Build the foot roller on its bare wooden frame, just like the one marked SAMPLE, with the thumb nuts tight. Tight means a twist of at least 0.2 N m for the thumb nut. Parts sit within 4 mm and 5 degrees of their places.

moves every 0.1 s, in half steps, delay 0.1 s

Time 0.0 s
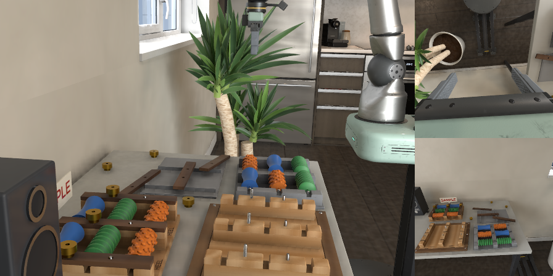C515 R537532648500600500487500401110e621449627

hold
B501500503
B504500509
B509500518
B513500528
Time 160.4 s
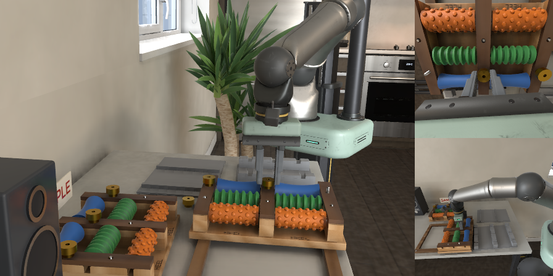C515 R528584475500600500400500505035e579498544

hold
R500500500500476500500
R500500500500432500500
R500500500500404500500
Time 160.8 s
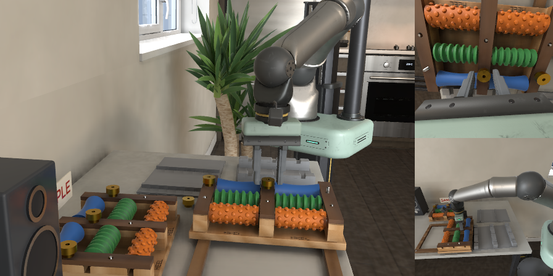C515 R528584475500600500401500489035e578497545

R498500499500398500500e481488506
R500500500500396500500
R500500500500396500500
R500498500500398500500
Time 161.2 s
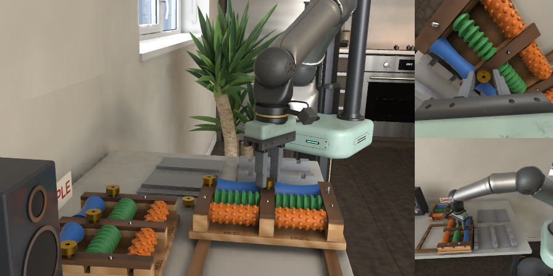C515 R528584475500600500446500416035e572493547

R500500500500396500500
R500500500500396500500
R500500500500396500500
R500500500500396500500e479492505
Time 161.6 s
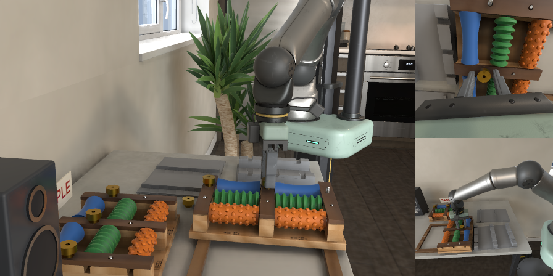C515 R528584475500600500514500401035e568491548

R500500500500398500500
R502500501500398500500
R499500502500396500500
R500500500500396500500
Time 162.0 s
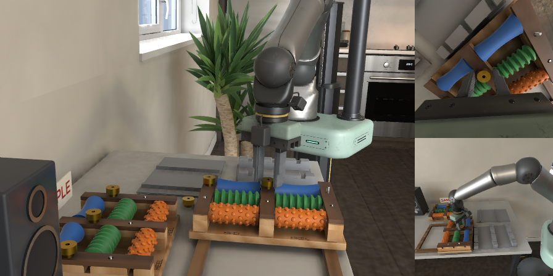C515 R528584475500600500581500441035e563488550

R501500498500396500500
R500500500500396500500
R500500500500396500500
R500500500500398500500e478498507
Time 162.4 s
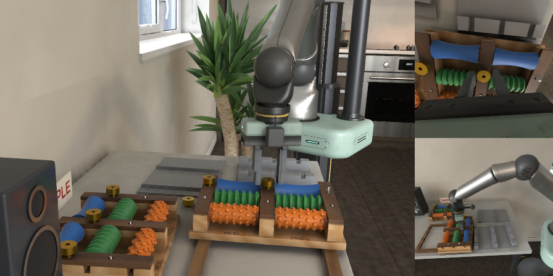C515 R528584475500600500598500519035e556487552

R500498500500398500500
R500500500500396500500
R498500499500396500500
R500500500500396500500
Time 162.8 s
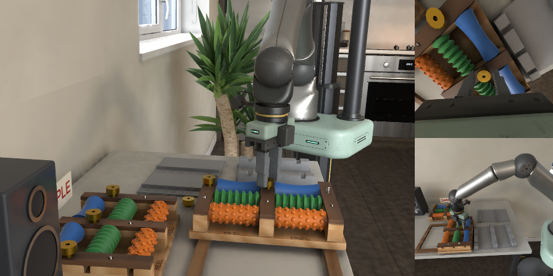C515 R528584474500600500555500584035e550487553

R500500500500396500500
R499500502500396500500
R500500500500398500500
R500500500500422500500e484502503
